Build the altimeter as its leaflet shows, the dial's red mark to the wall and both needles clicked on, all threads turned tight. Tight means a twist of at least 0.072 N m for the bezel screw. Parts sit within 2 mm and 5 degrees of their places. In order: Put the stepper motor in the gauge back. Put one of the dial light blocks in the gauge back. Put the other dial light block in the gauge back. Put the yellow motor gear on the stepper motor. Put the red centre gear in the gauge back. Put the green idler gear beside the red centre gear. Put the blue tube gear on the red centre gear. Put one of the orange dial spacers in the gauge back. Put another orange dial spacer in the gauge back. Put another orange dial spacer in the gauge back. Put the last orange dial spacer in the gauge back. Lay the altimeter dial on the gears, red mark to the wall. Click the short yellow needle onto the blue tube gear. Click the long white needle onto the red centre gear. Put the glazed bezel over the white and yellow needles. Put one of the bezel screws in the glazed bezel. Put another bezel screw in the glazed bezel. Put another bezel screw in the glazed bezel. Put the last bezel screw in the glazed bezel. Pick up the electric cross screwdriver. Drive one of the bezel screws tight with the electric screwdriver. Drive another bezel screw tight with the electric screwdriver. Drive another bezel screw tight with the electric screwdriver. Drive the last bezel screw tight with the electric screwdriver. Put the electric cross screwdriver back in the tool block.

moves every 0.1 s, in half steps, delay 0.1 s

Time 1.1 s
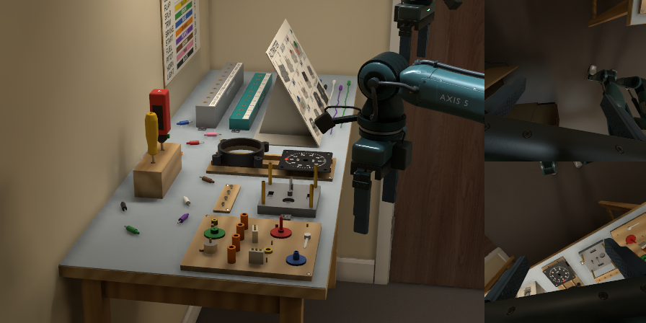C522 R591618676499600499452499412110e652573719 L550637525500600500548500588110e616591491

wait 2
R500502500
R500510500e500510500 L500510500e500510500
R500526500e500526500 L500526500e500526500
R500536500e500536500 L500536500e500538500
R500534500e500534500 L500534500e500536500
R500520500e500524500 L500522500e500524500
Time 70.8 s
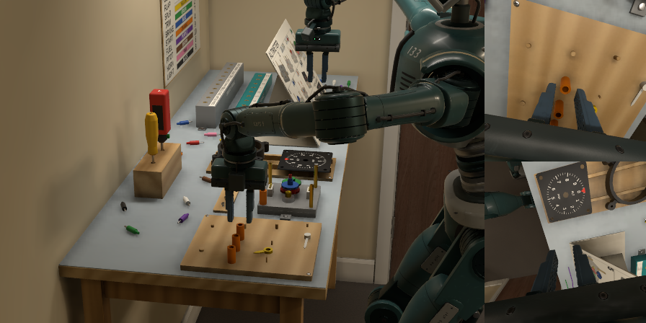C522 R546651751500600500401500516024e599592804 L497692631500600500599500483029e541614574

hold
L502524500500500498500
L502544500500500498479
L502534500
L500512500
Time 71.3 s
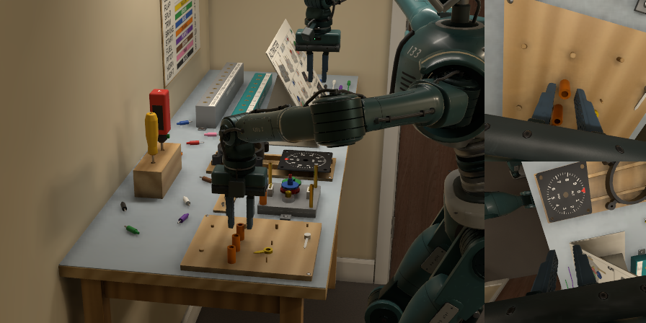C522 R546651751500600500401500516024e599592804 L498696631500600500599500483028e540616574

hold
hold
hold
L500490498
L502478502
L515462514
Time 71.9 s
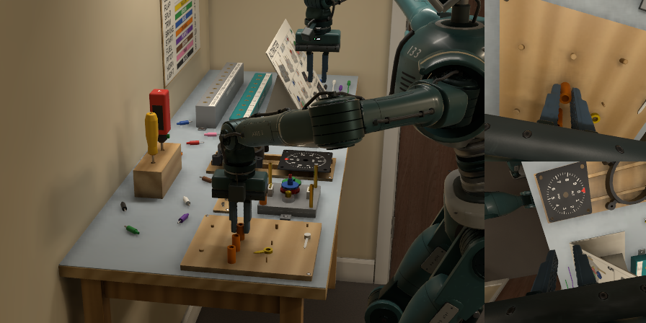C522 R546651751500600500401500516024e599592804 L498698631500600500599500483016e540616574

L531452527
L550456542e499472506
L562470552
L567478557
L569478559
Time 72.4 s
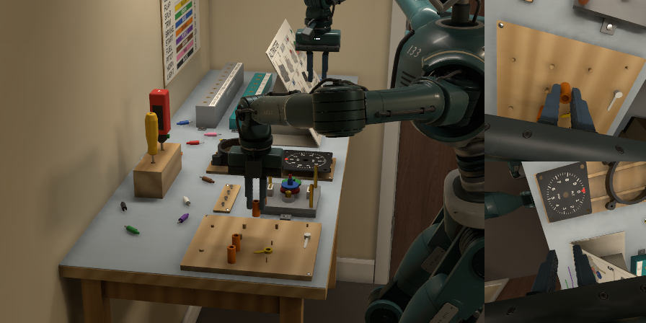C522 R546651751500600500401500516024e599592804 L506688638500600500599500483016e540611575

L569476559
L569476559500500500500
L569478559e478476547
L567480557
L560492551
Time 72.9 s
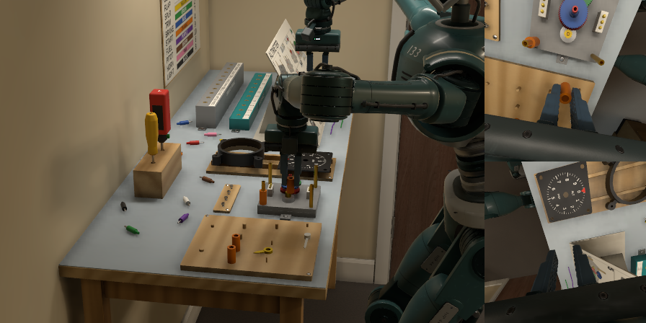C522 R546651751500600500401500516024e599592804 L527681656500600500599500484016e535606584

L550506542
L528508523
hold
L500500500
hold
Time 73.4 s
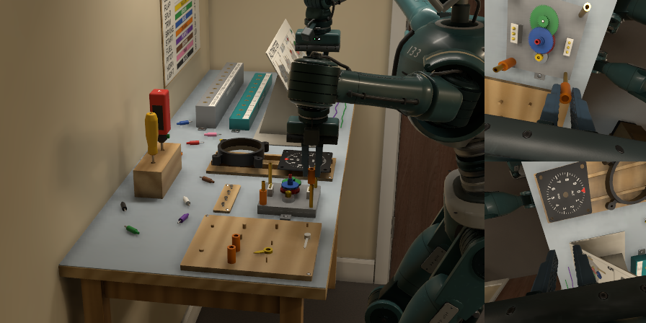C522 R546651751500600500401500516024e599592804 L537681665500600500599500484016e531605593

hold
L500504502
L500506502
hold
hold
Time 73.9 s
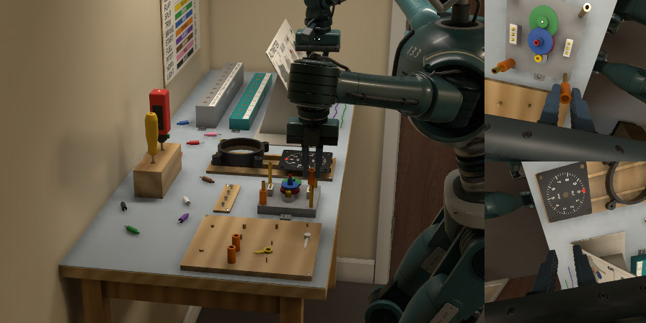C522 R546651751500600500401500516024e599592804 L537681665500600500599500483016e530605593

hold
L502506500
L502512498
L502510498
hold
hold
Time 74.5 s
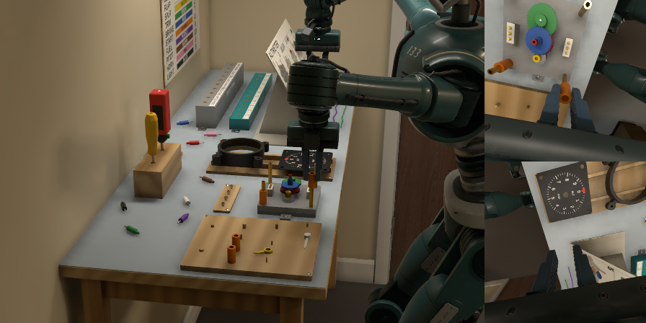C522 R546651751500600500401500516024e599592804 L538683665500600500599500483016e530606593

L500518500
L498538500
L500544500
L500542500e493516507
L500536500
